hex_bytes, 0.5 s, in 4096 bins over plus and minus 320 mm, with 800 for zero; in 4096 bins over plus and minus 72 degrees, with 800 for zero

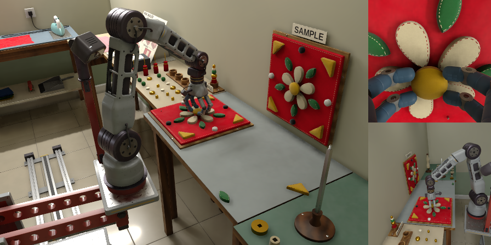R 27 718 1346, 0 100 0, -67 0 74, 34, tips 18 -26 130, 18 24 130, -18 25 130, -18 -26 131. Base. Camera 756, -3 50 87, 100 5 0

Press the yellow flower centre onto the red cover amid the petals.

804800876800800800DEB80080A7FE8007F37FC8007F07F88008117FB800800800
